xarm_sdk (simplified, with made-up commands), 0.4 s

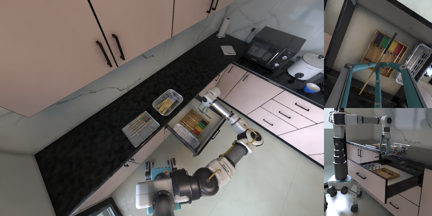R 578 -461 216, -1 0 -100, -58 82 1, 5, tips 0 -11 199, 6 4 198, -6 4 198. Base. Camera 124 -18 1162, 49 -5 -87, -12 -99 -1
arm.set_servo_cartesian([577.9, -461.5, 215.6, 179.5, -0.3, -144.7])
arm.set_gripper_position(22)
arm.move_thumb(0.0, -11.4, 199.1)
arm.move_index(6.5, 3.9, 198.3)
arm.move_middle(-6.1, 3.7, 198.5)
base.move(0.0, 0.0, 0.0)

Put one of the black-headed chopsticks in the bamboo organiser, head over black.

arm.set_servo_cartesian([583.1, -483.7, 105.2, 179.8, 0.0, -142.4])
arm.set_gripper_position(0)
arm.move_thumb(0.0, -4.3, 196.8)
arm.move_index(6.2, -0.8, 197.3)
arm.move_middle(-5.0, -2.0, 197.3)
base.move(0.1, 0.0, 0.0)
